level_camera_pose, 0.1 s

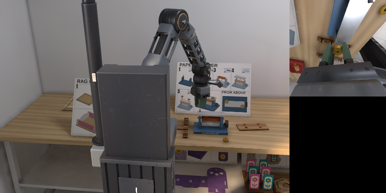R 256 660 1505, 0 100 0, 34 0 -94, 26. Base. Camera 799, -2 37 93, 100 4 0
R564665626500600500534500406026 B500500500

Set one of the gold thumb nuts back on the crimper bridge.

R564666626500600500534500406001
